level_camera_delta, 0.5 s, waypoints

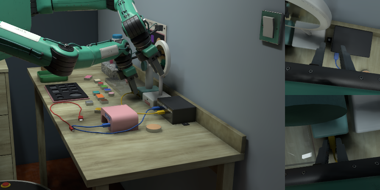R -26 542 1781, 32 94 14, 38 1 -93, 17. L 71 407 1608, 47 86 20, 37 1 -93, 32. Base. Camera 578, 1 30 95, 100 -2 0

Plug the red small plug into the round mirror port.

R492487497500501500511 L489480497500507500500
